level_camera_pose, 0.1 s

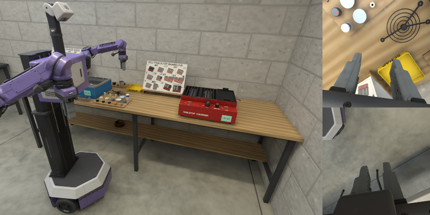R -377 367 669, 0 100 0, 77 0 -64, 24. L -339 398 1632, 0 100 1, -45 0 89, 48. Base. Camera 682, 2 43 90, 100 -4 0
R406592417500600500577500436024 L415600658500600501455500589048 B500500500

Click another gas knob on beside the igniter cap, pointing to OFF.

L408602670500600501438500579048
